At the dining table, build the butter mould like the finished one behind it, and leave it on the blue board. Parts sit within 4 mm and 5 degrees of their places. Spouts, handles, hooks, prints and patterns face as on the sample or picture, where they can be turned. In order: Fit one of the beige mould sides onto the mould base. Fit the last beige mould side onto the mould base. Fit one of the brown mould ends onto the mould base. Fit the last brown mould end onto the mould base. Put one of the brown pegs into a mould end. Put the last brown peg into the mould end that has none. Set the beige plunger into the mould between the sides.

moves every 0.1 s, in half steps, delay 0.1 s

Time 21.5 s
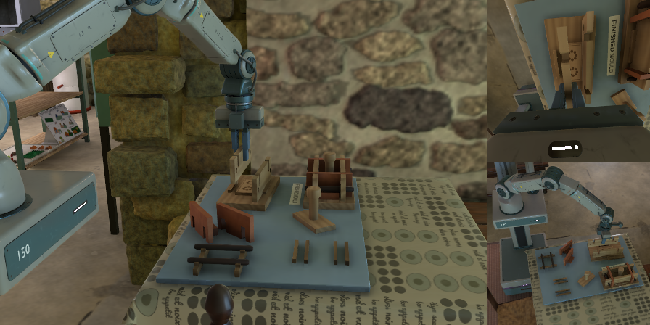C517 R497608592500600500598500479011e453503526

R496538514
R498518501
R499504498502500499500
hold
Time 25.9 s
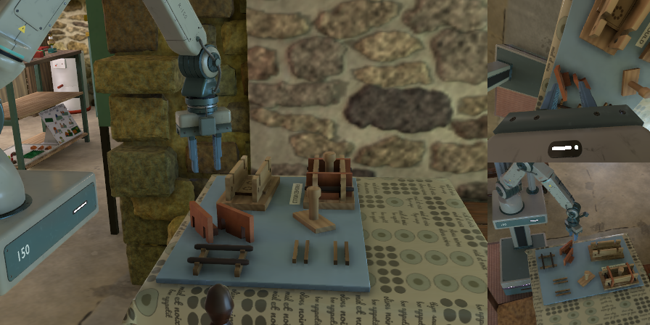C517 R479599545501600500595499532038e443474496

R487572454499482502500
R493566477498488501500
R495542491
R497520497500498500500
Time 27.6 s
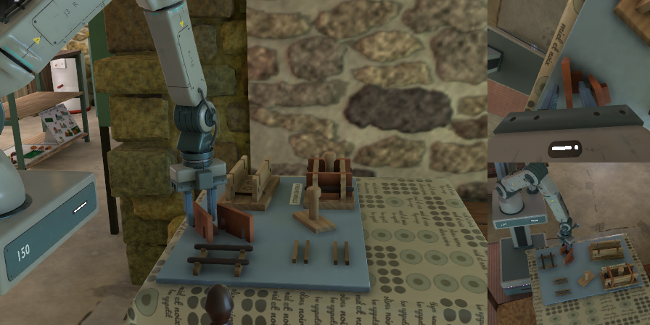C517 R477625537500600500590500543038e454486502

R499500496500500500462
hold
hold
hold
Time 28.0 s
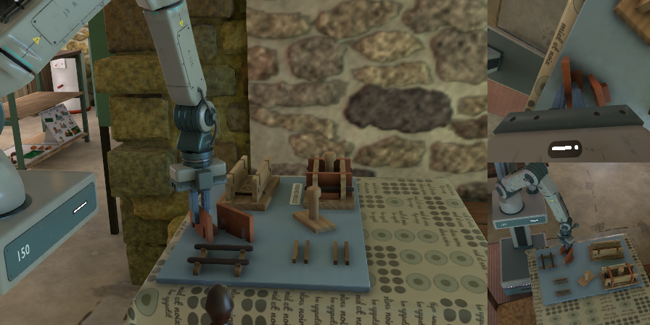C517 R476625537500600499590500543011e454486502

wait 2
R501492498
R501474498
R502454499500508500500
R501442504500522500500
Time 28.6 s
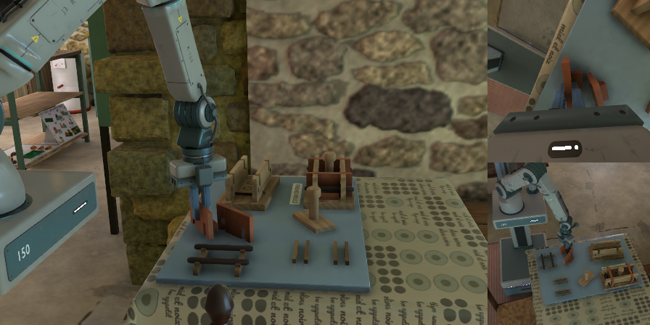C517 R477622537500600499591500542011e453484501

R503444510500532500500
R508450512500538500500
R511460518500540500500
R512468521502540499500
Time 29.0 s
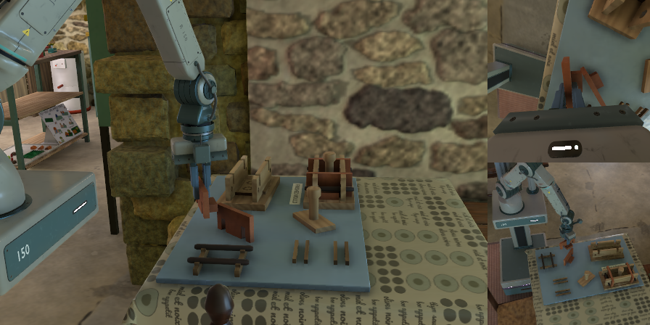C517 R478610540500600499598500521011e447478498

R513476523502540499500
R515480525500540500500
R516484527500540500500
R514486527500540500500
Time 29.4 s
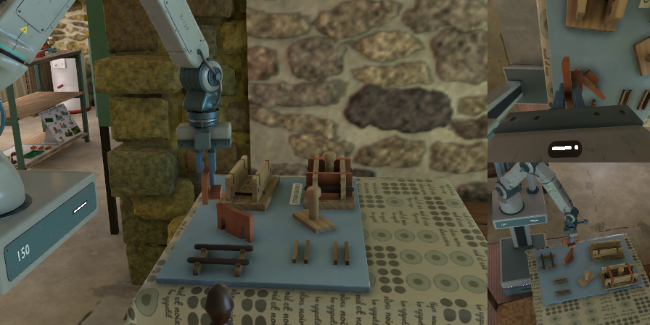C517 R481605545500600499600500492011e444476500

R513488525502540499500
R515490525502540499500
R516494527500540500500
R516496529500540500500
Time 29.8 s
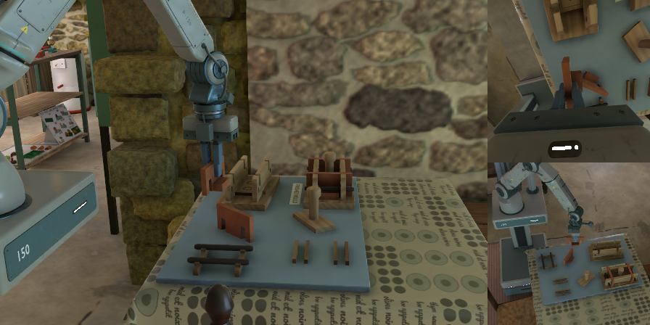C517 R484603551500600500593500464011e443477504

R515498529500540500500
R516496527502540499500
R516498527502540499500
R516500527502540499500
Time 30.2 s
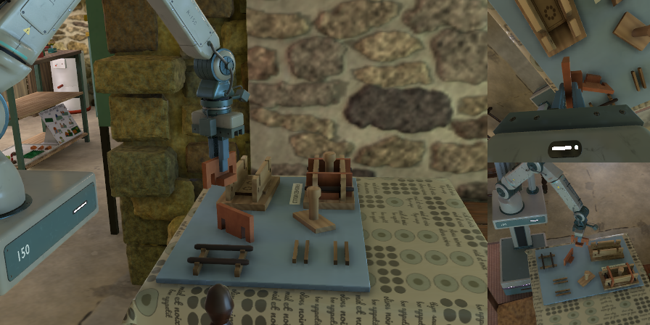C517 R487602557500600500580500439011e442479509

R514500527500540500500e496532553
R514500527500540500500
R515500529500540500500
R516500529502540499500
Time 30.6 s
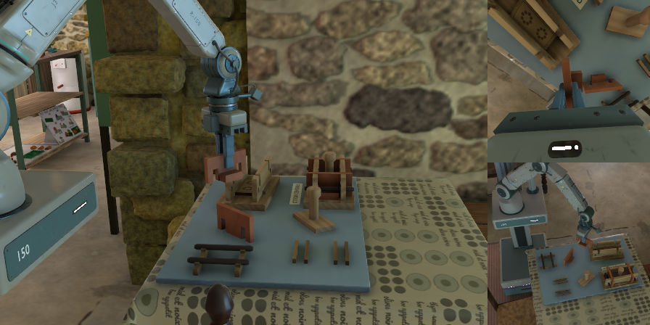C517 R490602563500600500559500419011e441482515

R516502527502540499500
R516502527502540499500
R516500527500540500500
R516500527500540500500
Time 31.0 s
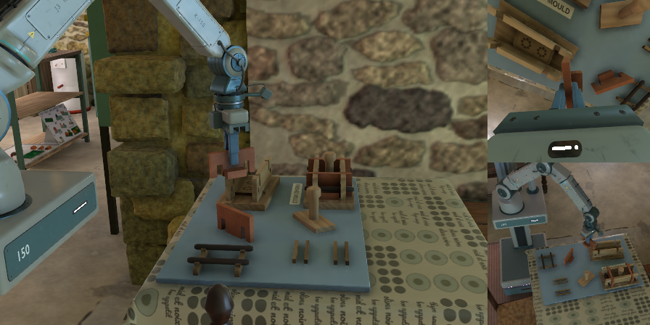C517 R494602569500600500534500406011e441485520

R516500527500540500500
R514502527502540499500
R514502527502540499500
R514502527500540500500
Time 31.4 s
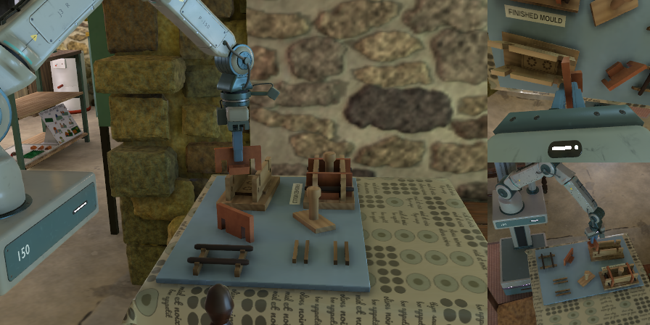C517 R497602575500600500506500400011e441490525

R515504525500538500500
R512512521500534500500
R508514514502526499500
hold
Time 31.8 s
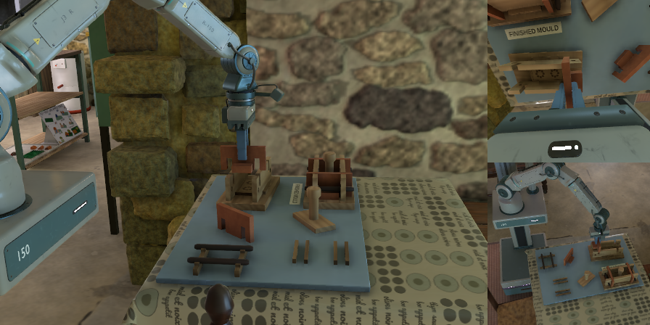C517 R500603581500600500480500402011e441495529

hold
hold
R499500496500500500500
R499504496
R498510499
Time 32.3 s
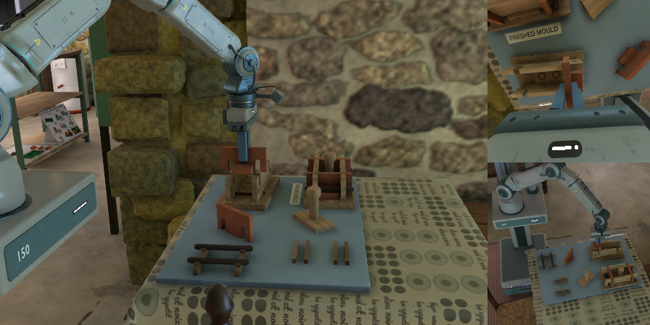C517 R500604581500600500477500403011e442496530

R496518499
R496522499
R497526497
R499532496
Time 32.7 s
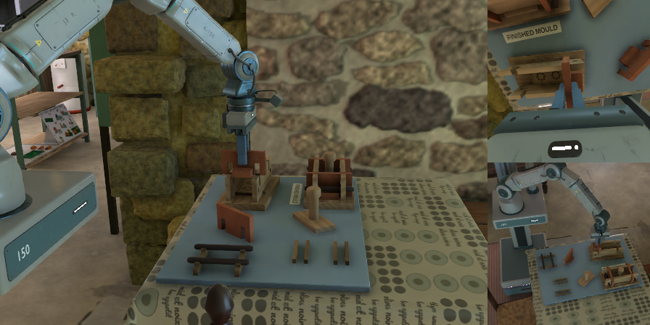C517 R500607582500600500477500403011e442497531

R501538496
R499540498
R499540498
R499536498
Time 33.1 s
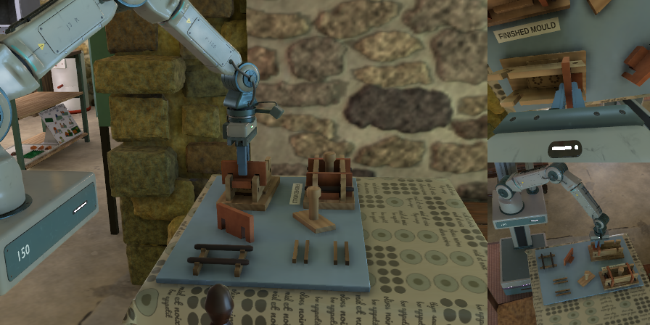C517 R500614581500600500477500403011e444501533

R499532496
R499524498
R499514496
R499506496
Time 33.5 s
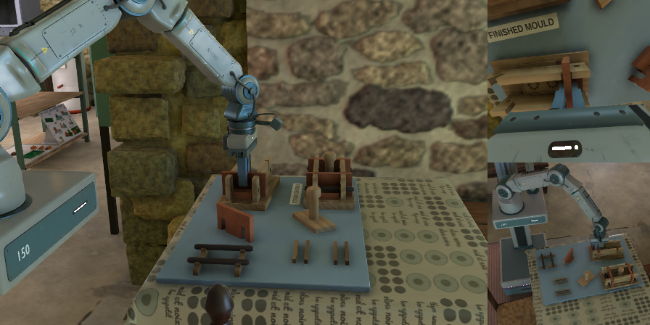C517 R500620582500600500477500403011e445505534

hold
hold
hold
R499502498500498500527
hold
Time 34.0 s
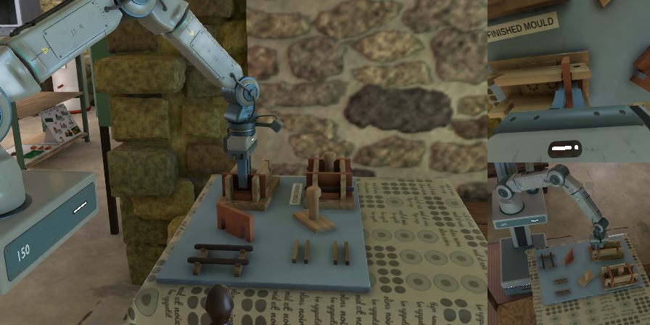C517 R500621581500600500477500403011e446505534

R499500496500500500500
R499500496
R499496496
R499482496500502500500
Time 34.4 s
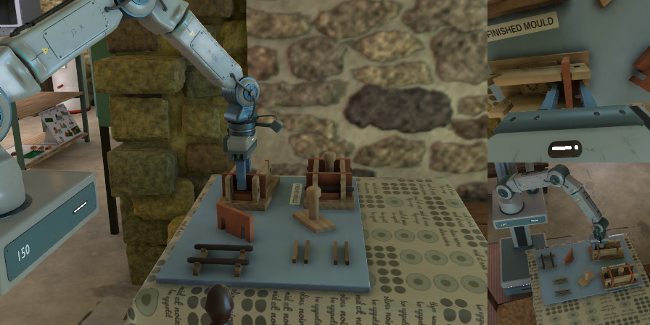C517 R500621581500600500478500403038e446505534

R500460492500506500500
R498436478500514500500
R495424460500520500500
R492440429500528500500
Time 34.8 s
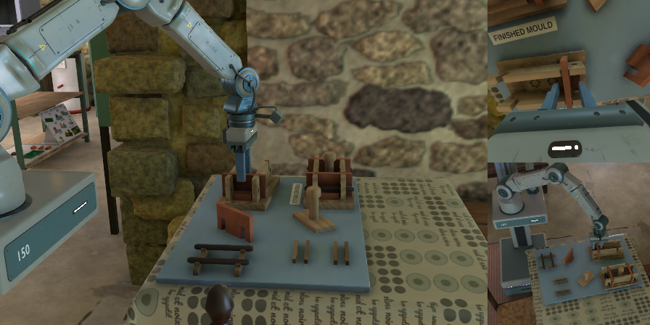C517 R500613580500600500473500404038e444500532

R490468407500532500500
R490492391500536500500
R489500389500536500500
R487502389500536500500
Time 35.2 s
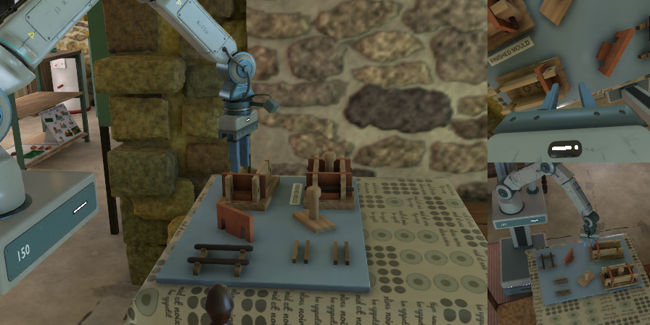C517 R498605564500600500453500412038e440488524

R488504391501536502500
R489516397501534502500
R491528411500532500500
R494538443498522501500
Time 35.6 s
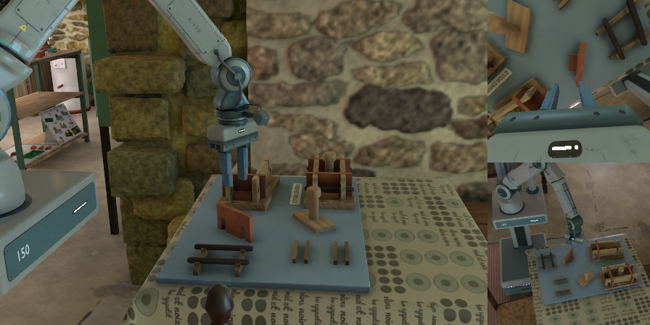C517 R495606542500600501433500426038e439481516

R497540474498512501500
R500530492500504500500
R499514496500502500500
hold
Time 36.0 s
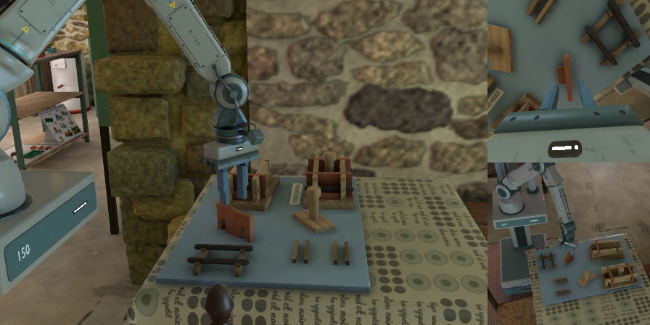C517 R495613535500600500425500434038e443483515

hold
R502518499
R501536498502500501500
R499548498
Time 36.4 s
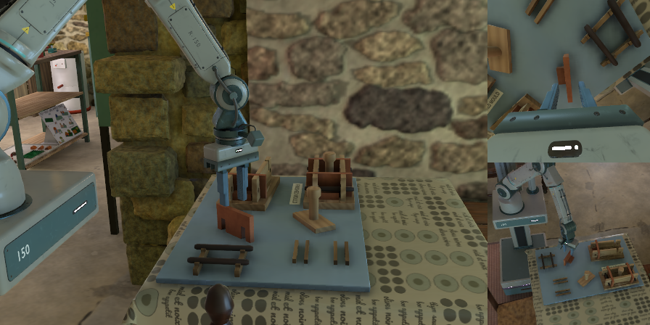C517 R495614535500600500425500434038e443484515

R499548496
R499540498
R499530498
R499516498
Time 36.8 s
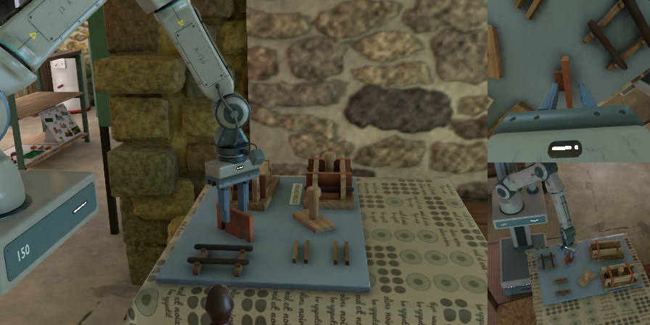C517 R495623535499600500425500434038e448489517

hold
hold
R499502498500500500462
hold
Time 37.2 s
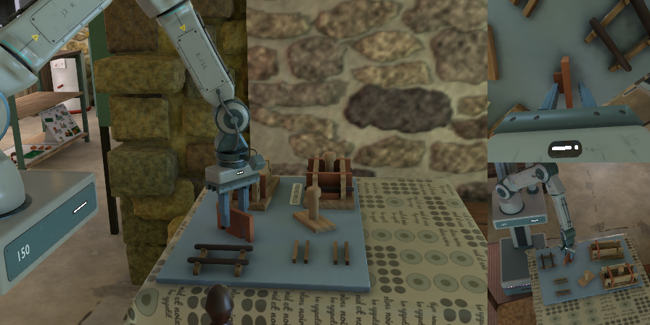C517 R495625535499600501425500434038e449490517

hold
hold
R499498496
R499482498
R500462500
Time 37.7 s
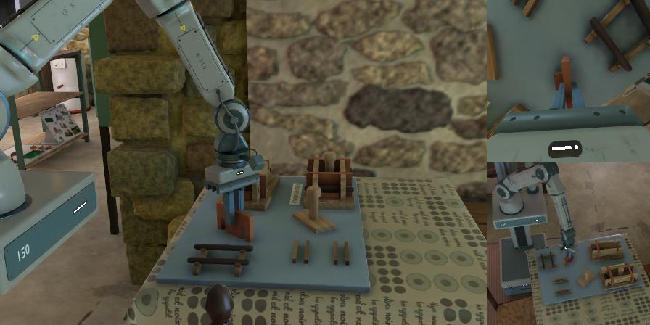C517 R495625535499600500425500434011e449490517

R502438514500494500500
R505422532500488500500e453478524
R509426562500482500500
R512442586500478500500
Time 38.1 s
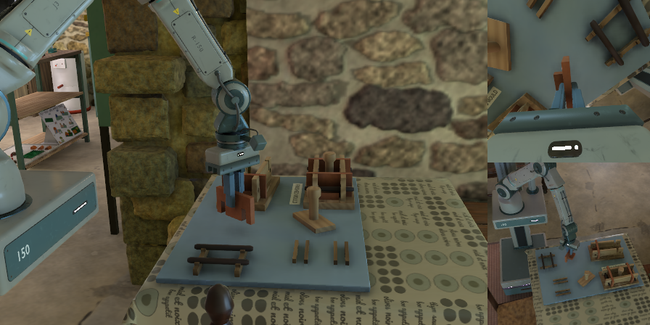C517 R495613538500600500427500431011e443484516

R514462602500476500500
R515474606500474500500
R515482610500474500500
R515488610502474499500
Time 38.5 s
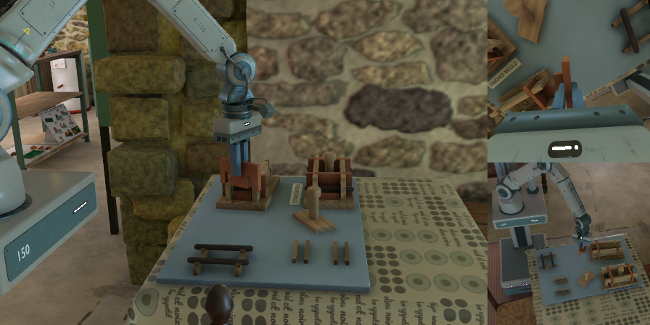C517 R498604558499600500440500420011e439486523

R517492610501474498500
R517496610501474498500
R515498612500474500500
R514500608500476500500
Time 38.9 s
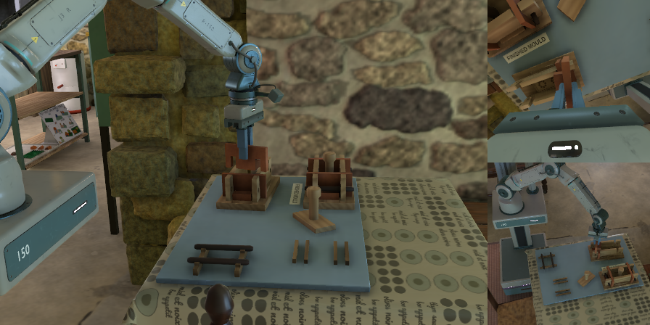C517 R502601581500600500455500411011e440496531

R514500602502476499500
R512502592502478499500
R508508573500482500500
R503514549500486500500
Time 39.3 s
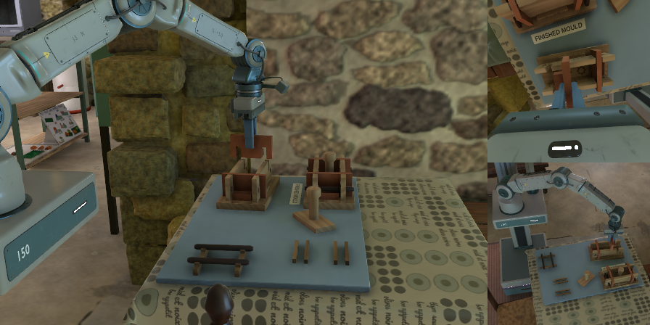C517 R505601603500600500471499404011e445513540

R498512523
R497506503
hold
hold
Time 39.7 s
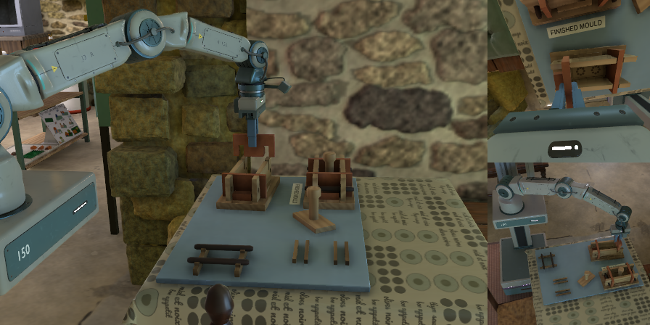C517 R506603611499600499477499403011e447526543

R493508491
R493516491
R493522491
R493524490
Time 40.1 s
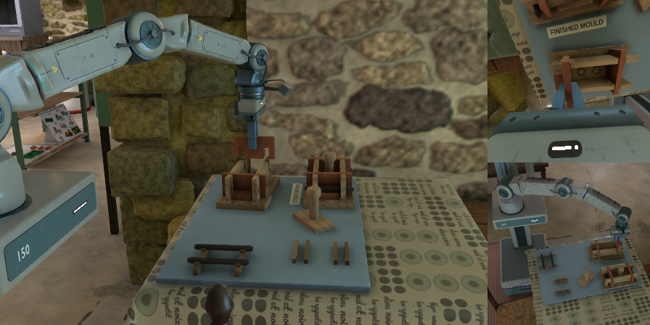C517 R506605611500600499477499403011e448527543

R493528490
R493534490
R495540491
R495540491
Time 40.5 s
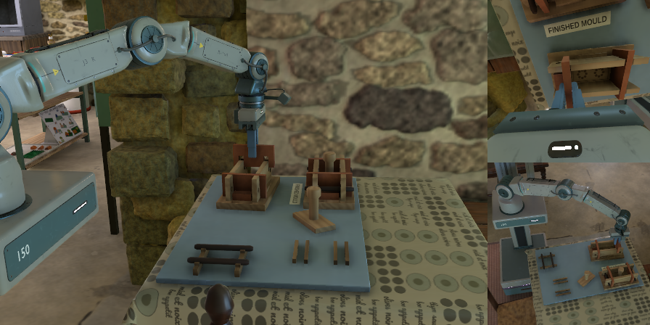C517 R506612611500600499477499403011e448529543

R495538491
R493532490
R493526490
R493518490
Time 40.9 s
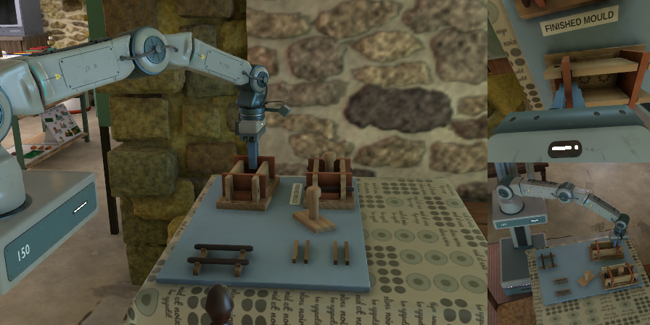C517 R506619611499600499477499403011e449534544

R493512490501498502500
R495504489
hold
hold
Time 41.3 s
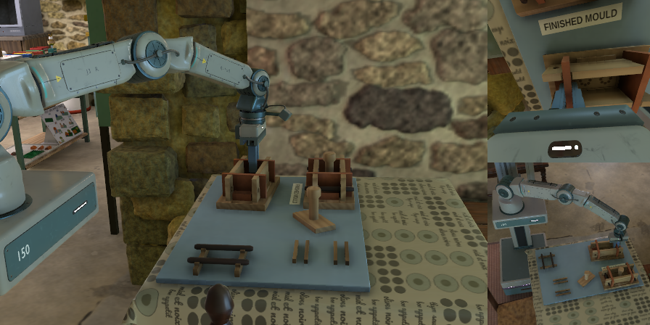C517 R506621611499600499478499402011e449536544

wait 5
R493498490502500499525
hold
hold
hold
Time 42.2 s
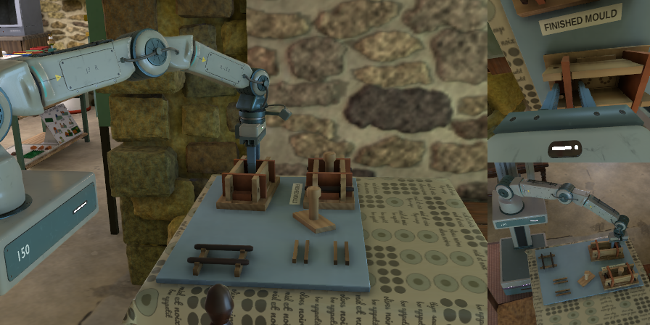C517 R506620611499600500478500402036e449535544

R493488490
R492466488
R493438481
R488416466
R484414444499498498500
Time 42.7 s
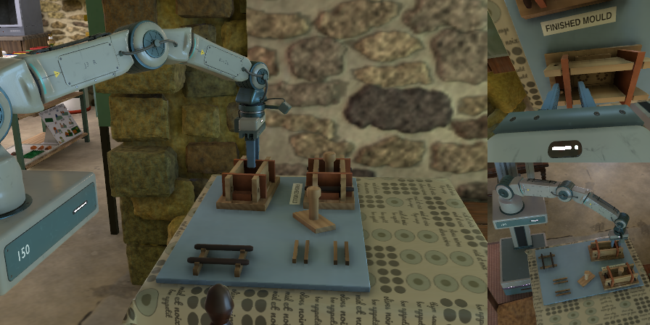C517 R505614610499600500478500402036e448529543

R477434419
R474464399500498500500e472414475
R470486388
R467496385500498500500
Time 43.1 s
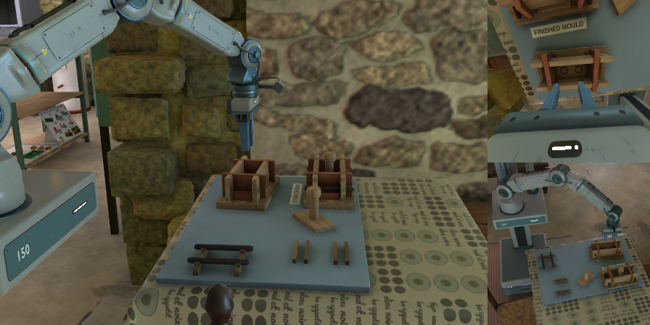C517 R502601596500600500479500402036e442504536

R467500383500498500500
R469502382
R469502382498498501500
R467502385
